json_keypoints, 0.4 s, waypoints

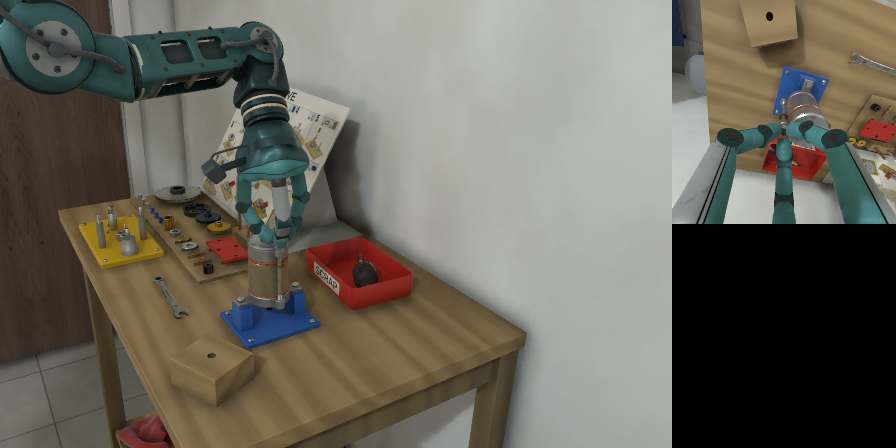R 565 -5 160, 8 0 -100, 32 95 3, 9, tips 0 -13 151, 11 6 152, -11 6 151. Base. Camera 187 -659 494, 54 75 -39, 81 -58 2
{"arm": {"points": [554.7, -5.9, 279.3, 559.9, -18.9, 159.3, 569.1, 8.2, 160.2], "thumb": [0.0, -12.9, 151.5], "index": [10.6, 6.1, 151.6], "middle": [-10.9, 6.3, 151.0]}, "base": [0.0, 0.0, 0.000]}

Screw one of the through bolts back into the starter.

{"arm": {"points": [558.1, -6.9, 279.0, 574.2, -19.6, 159.6, 554.2, 7.0, 158.7], "thumb": [0.0, -15.2, 152.3], "index": [13.0, 7.4, 152.1], "middle": [-12.6, 7.4, 152.0]}, "base": [0.0, 0.0, -0.001]}
